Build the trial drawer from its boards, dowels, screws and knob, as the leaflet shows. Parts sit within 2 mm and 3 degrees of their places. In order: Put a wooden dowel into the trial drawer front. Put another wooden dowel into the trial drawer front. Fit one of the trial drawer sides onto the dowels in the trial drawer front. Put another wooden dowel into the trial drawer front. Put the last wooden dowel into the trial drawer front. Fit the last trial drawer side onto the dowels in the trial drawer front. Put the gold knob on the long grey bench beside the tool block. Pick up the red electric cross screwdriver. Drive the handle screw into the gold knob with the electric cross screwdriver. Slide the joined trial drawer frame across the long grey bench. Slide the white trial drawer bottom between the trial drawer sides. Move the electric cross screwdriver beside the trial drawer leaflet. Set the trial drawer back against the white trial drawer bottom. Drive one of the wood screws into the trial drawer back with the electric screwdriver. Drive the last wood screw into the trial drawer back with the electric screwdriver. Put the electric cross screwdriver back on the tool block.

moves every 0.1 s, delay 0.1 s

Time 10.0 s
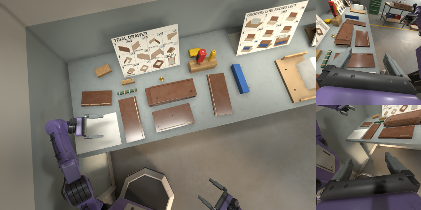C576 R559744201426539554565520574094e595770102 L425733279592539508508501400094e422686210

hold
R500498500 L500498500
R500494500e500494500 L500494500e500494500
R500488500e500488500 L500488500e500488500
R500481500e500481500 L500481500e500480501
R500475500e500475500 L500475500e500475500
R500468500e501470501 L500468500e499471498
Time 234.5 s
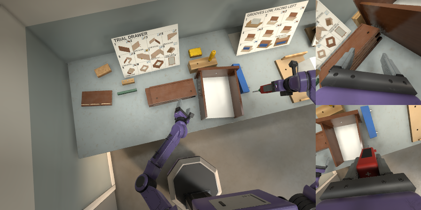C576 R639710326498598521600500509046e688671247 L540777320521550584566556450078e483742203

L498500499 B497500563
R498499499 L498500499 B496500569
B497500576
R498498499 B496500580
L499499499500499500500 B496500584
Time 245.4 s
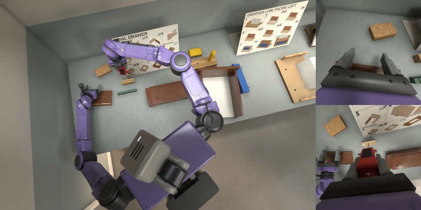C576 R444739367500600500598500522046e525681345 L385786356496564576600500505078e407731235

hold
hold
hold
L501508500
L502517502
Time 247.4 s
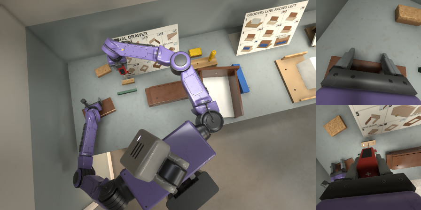C576 R444739367500600500598500522046e525681345 L385793328468572561589500546078e405738213

L512501456495479497500
L514501457495478496500
L517502459495478496500e503504485
L519502460495479496500e504504487
L522502461496479496500
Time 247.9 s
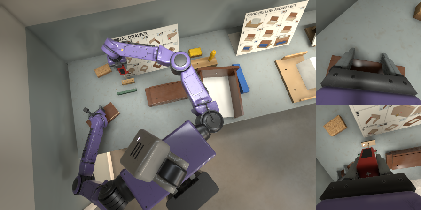C576 R444739367500600500598500522046e525681345 L390793312456577546572500569078e405738204

L525502462496480496500
L527501464496481495500
L530502466496483495500
L531501469496485495500
L534502471496488495500e505505496
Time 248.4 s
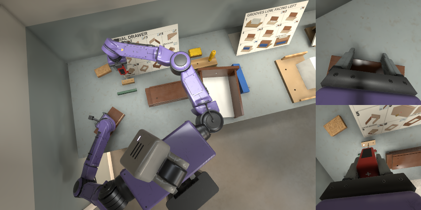C576 R444739367500600500598500522046e525681345 L400793298451582531553500585078e406739200

L536502474496492494500
L536502477497496494500
L533501481497498495500
L523501487
hold
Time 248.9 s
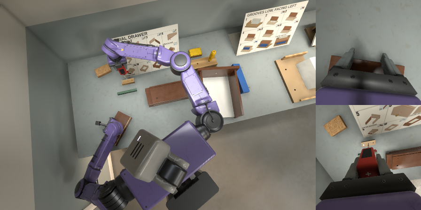C576 R444739367500600500598500522046e525681345 L413794289454586523545500589078e407740199

hold
L502500499
hold
hold
L501500500
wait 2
L510501495499500497500
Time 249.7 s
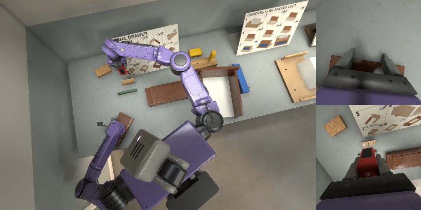C576 R444739367500600500598500522046e525681345 L416794288455586522545500590078e408741199

L520501489497500494500
L530502484496500492500e504504496
L533502482495500491500e505504496
L534501481495499491500e506505497
L534501481495498490500
